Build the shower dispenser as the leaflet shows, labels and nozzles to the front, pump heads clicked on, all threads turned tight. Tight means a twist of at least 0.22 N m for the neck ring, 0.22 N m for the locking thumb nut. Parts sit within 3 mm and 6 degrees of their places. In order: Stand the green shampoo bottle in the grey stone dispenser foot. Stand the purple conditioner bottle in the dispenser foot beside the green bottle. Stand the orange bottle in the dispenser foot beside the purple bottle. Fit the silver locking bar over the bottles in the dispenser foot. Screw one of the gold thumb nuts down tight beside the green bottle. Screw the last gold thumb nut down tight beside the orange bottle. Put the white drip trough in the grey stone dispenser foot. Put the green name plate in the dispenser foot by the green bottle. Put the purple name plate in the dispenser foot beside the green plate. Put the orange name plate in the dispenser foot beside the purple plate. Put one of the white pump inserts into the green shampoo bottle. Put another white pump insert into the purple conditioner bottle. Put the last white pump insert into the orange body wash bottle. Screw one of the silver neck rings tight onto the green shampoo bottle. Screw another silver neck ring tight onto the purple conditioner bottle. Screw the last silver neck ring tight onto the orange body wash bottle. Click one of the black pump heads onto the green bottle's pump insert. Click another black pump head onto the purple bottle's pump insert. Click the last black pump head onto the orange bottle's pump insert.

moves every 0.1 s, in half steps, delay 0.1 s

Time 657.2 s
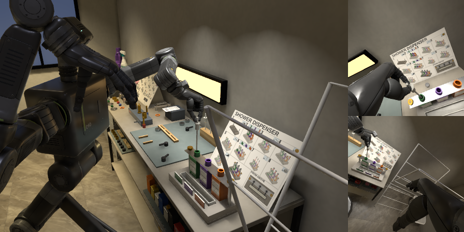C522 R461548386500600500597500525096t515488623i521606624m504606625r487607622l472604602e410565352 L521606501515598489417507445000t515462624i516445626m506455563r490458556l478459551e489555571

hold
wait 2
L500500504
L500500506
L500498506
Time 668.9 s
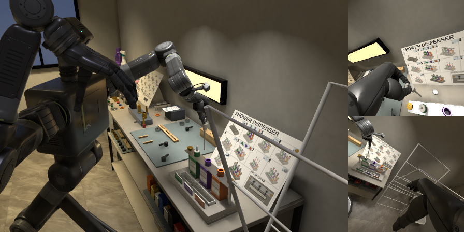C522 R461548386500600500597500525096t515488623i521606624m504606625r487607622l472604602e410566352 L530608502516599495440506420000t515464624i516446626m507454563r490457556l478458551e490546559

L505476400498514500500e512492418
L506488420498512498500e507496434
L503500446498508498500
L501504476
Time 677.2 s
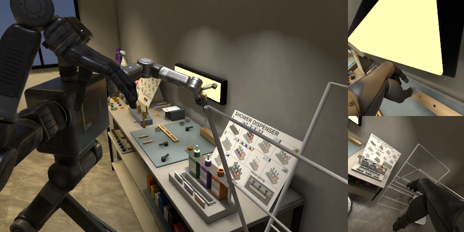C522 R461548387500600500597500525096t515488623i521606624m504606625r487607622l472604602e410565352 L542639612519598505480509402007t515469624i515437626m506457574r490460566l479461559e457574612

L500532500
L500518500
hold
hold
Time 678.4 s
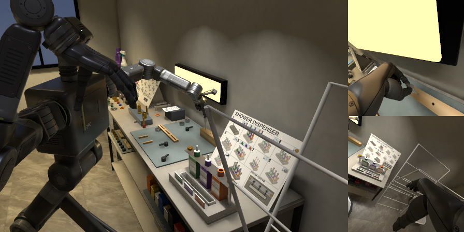C522 R461548387500600500597500525096t515488623i521606624m504606625r487607622l472604602e410565352 L542645612519598505480509402000t515465625i516446626m506457574r490460566l479461559e458575611

L500496500t502488496i502512496
L500478500m500500497r500500497l501500497
L500460500t502488496i502512495m500500497r500500497
L498448498m500500497r500500497l501499498
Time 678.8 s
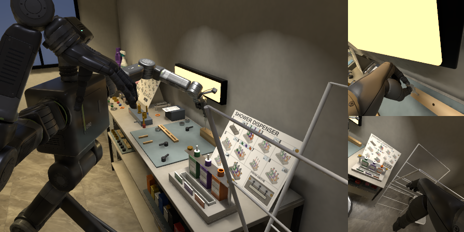C522 R461548387500600500597500525096t515488623i521606624m504606625r487607622l472604602e410565352 L542641612519598505480509402000t515464624i517447626m506457570r490460562l479461556e457574612

L498442498m500500497r500500497l500500498
L500446500
L500458500i501512496m500500497r500499497l500500498
L500476500
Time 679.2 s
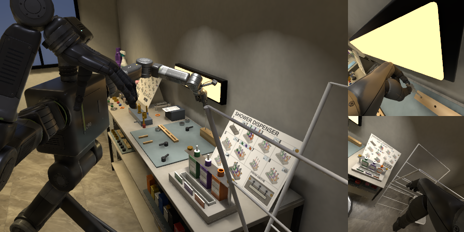C522 R461548387500600500597500525096t515488623i521606624m504606625r487607622l472604602e410565352 L542631612519598505480509402000t515464624i517446626m506456567r490460559l479460554e455573613

Lm500500497l500499498
Lm500499498r499499498
hold
L500498494
L499488474500504500500m500499499r500498499l500499499
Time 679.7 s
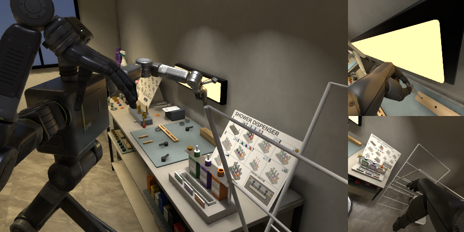C522 R461548387500600500597500525096t515488623i521606624m504606625r487607622l472604602e410565352 L542630612519598505480509402000t515464624i516446626m506456564r490458556l479459552e455573613

L498478450500506500500
L500468424500508500500
L500462406500508500500
L501460398500510500500
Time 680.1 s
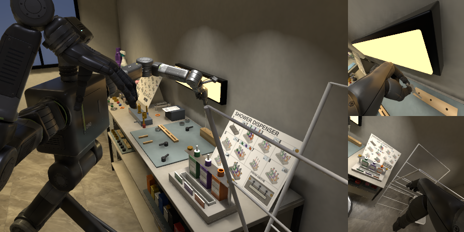C522 R461548387500600500597500525096t515488623i521606624m504606625r487607622l472604602e410565352 L542625600519598504475509403000t515464624i516446626m506455563r490457556l478458551e458571611

L499462396500510502500
L499462396500510502500e544474466
L501464398500510500500e544470462
L501464398500512500500e544470458
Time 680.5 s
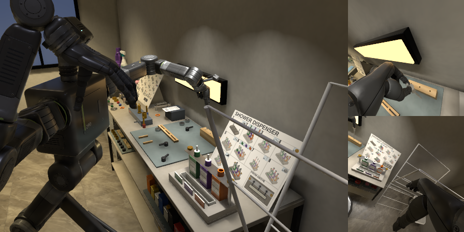C522 R461548386500600500597500525096t515488623i521606624m504606625r487607622l472604602e409565352 L542617578519598503469509405000t515464624i516446626m506455563r490457556l478458551e467566604

L499466396500512500500e544472454
L499468396498510502500e544474450
L499470396498510500500e545474444
L499472394500512500500e545474438
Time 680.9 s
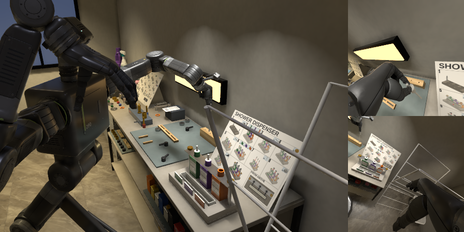C522 R461548386500600500597500525096t515488623i521606624m504606625r487607622l472604602e410565352 L542610555519598501461509408000t515464624i516446626m506455563r490457556l478458551e477560593

L499474396500512500500e543474432
L499474394498510500500e539472430
L499478394498512500500e534460419
L499480394500512500500e530462417
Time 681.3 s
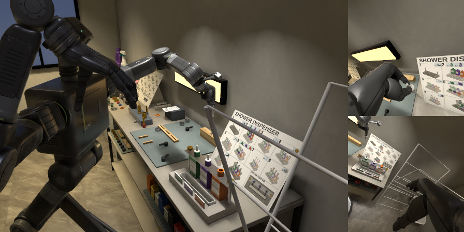C522 R461548386500600500597500525096t515488623i521606624m504606625r487607622l472604602e410565352 L542605532520598499454509412000t515464624i516446626m506455563r490457556l478458551e485553578

L499484394500512500500e524464415
L499488394498512500500e520468411
L499494396498510500500e518478411
L499498394498510500500e518494413
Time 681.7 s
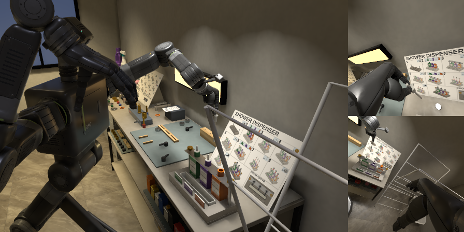C522 R461548386500600500597500525096t515488623i521606624m504606625r487607622l472604602e410565352 L542602509519598498446509416000t515464624i516446626m506455563r490457556l478458551e490547559

L497502394500512498500e516502409
L497504394500512498500e510504408
L499502394498512498500
L499502394498512500500
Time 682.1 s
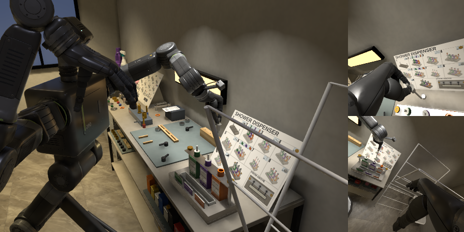C522 R461548386500600500597500525096t515488623i521606624m504606625r487607622l472604602e410565352 L542603486520598496440509421000t515464624i516446626m506455563r490457556l478458551e493547539

L499504400500512500500
L498510424500508498500
L496514450498506498500
L499508478e495502478
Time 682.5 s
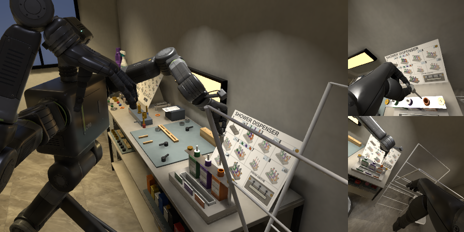C522 R461548386500600500597500525096t515488623i521606624m504606625r487607622l472604602e410565352 L542605466519598495435509425000t515464624i516446626m506455563r490457556l478458551e492551524

hold
hold
hold
hold
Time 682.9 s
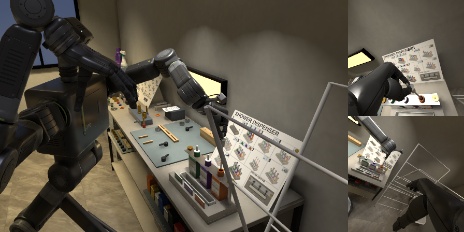C522 R461548386500600500597500525096t515488623i521606624m504606625r487607622l472604602e410565352 L542606464520598494434509425000t515464624i516446626m506455563r490457556l478458551e492551523

L498498502
L498498504
L496498506
hold
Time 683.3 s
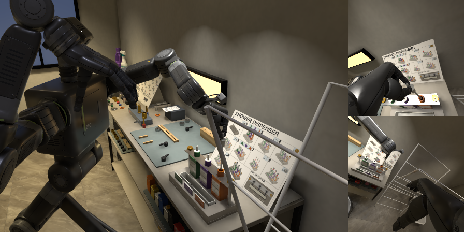C522 R461548386500600500597500525096t515488623i521606624m504606625r487607622l472604602e410565352 L542606464520598494434509426000t515464624i516446626m506455563r490457556l478458551e492551523

hold
hold
L500508504
L500518504
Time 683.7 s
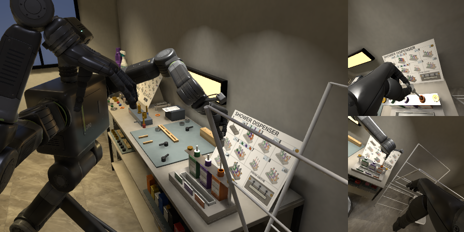C522 R461548386500600500597500525096t515488623i521606624m504606625r487607622l472604602e410565352 L542607464520598494434509425000t515464624i516446626m506455563r490457556l478458551e492551523

L500532504
L500542504502500498500
L498548504
L496548502500500500500
